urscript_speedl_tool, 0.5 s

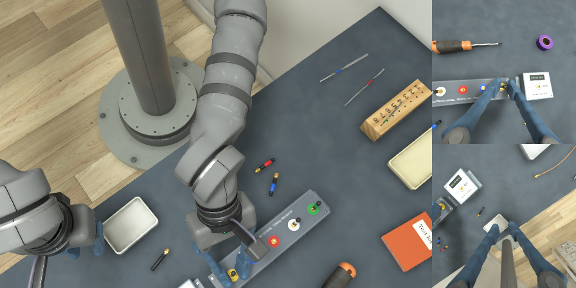R -208 664 92, 0 100 0, -99 0 -15, 22. L 28 751 57, 15 85 -50, -90 -9 -42, 14. Camera 821, 0 93 37, 100 0 0

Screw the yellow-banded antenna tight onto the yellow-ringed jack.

speedl(in_tool([0.000, 0.000, 0.000, 0.00, 0.00, 0.00]), a=5) # right
rq_move(211) # right
speedl(in_tool([-0.003, 0.000, -0.001, 0.07, 0.09, -0.40]), a=5) # left
rq_move(254) # left
